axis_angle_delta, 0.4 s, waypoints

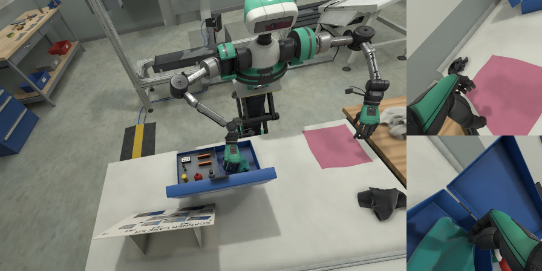R 541 -283 915, 26 -22 -94, 96 -1 26, 0, tips 16 40 125, 21 53 126, 4 49 126, -13 47 122, -27 49 109. L 462 360 953, 1 -1 -100, -91 41 -1, 72, tips 15 -3 125, 21 -90 126, 4 -90 125, -12 -91 122, -27 -89 109. Base. Camera 974 -364 1781, -62 -4 -78, 12 98 -14

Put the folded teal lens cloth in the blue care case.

right position: 0.2 0.0 -0.1; gripper: 2.0; thumb: -0.1 -1.5 -0.1; index: 0.0 1.5 0.0; middle: 0.0 1.5 0.0; ring: 0.0 2.0 0.1; little: -0.1 1.8 0.0
left position: 0.0 0.0 0.0; gripper: 7.2; thumb: 0.0 0.0 0.0; index: 0.0 0.0 0.0; middle: 0.0 0.0 0.0; ring: 0.0 0.0 0.0; little: -0.1 -0.4 -0.1
base: 0.0 0.0 0.0
